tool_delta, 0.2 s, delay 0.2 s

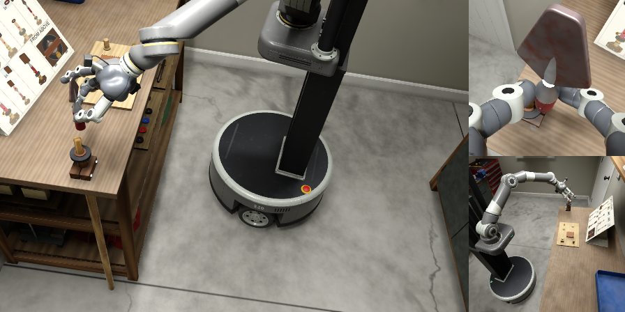R -291 848 802, -70 68 -19, -29 -3 96, 20, tips 0 -23 175, 30 95 176, 0 20 177, -30 103 173. Base. Camera 1914, 9 77 63, 99 -12 0

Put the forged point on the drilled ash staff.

R513475508501501500486t500514495i500500500m500481492r500505497 B500500500
